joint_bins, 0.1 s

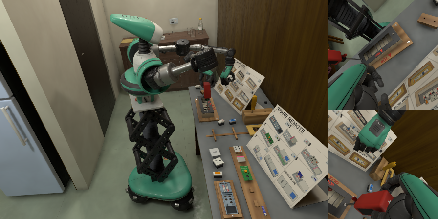R joints 122 35 -113 133 -108 94 -74, 374 -113 261, -6 -23 -97, 96 -27 0, 36, tips 19 18 124, 22 69 125, 6 68 125, -10 43 55, -22 42 51. L joints 93 -4 -100 35 110 -87 -153, 584 -32 189, 44 -22 -87, 88 -8 47, 7, tips 17 -31 106, 18 -63 108, 7 -43 74, -10 -40 66, -21 -39 60. Torso joints 324. Base. Camera -162 -1321 993, 16 81 -56, 96 -26 -10

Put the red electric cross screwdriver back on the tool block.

128 128 128 128 128 128 128 55 128 128 128 128 128 128 128 128 128 128 128 128 128 128 128 128 128 128 128 128 128 128 19 128 128 128 128 128 128 128 128 128 128 128 128 128 128 128 128 128 128 128
